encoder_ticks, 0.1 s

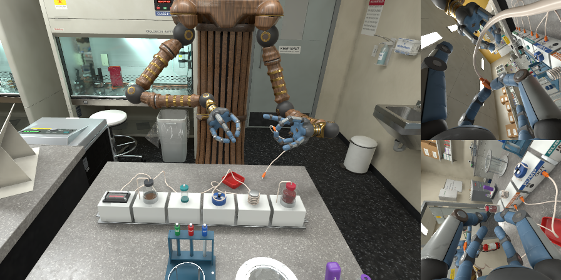R joints 57 51 -122 129 -24 -58 -74, 619 30 279, 84 44 -32, -49 37 -79, 31, tips 0 -25 179, 25 0 179, 0 25 178, -25 0 179. L joints 70 19 -54 92 109 -89 -66, 636 224 323, 24 -97 7, -18 -12 -98, 6, tips 0 13 162, 116 0 177, 0 -13 162, -116 0 177. Torso joints 490. Base. Camera 1659 -47 812, -88 -2 -47, -3 100 2
2692,2627,663,3516,1779,1385,1208,31,0,-25,179,25,0,179,0,25,178,-25,0,179,2843,2260,1437,3097,3292,1032,1303,6,0,13,162,116,0,177,0,-13,162,-116,0,177,490,0,0,2048

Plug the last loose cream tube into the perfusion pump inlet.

2676,2601,654,3486,1764,1463,1237,31,0,-25,179,25,0,179,0,25,179,-25,0,179,2824,2261,1412,3026,3307,1013,1234,0,0,4,156,115,0,177,0,0,153,-116,0,177,491,0,0,2048
